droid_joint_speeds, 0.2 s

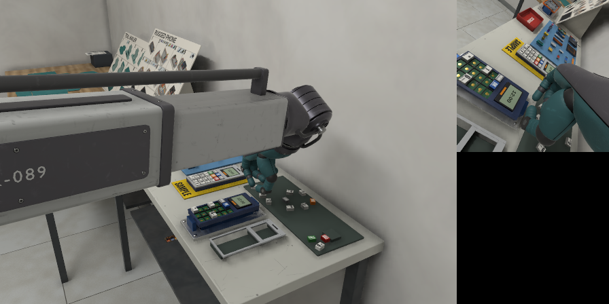R joints 2 82 191 34 -80 -81, 711 81 53, -9 -4 -100, 26 96 -6, 0, tips 18 35 104, 19 60 104, 6 36 86, -8 31 78, -18 32 70. Torso joints 698. Base. Camera 176 -379 479, 63 64 -43, 72 -70 1

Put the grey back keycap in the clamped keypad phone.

[0.12, -0.06, -0.027, 0.23, 0.51, 0.89, 1.00, 0.000, 0.000, 0.000, 0.000, 0.000, 0.000, 0.000, 0.000, 0.000, 0.000, 0.000, 0.000, 0.000, 0.000, 0.000, 0.000, 0.000, 0.000, 0.00]
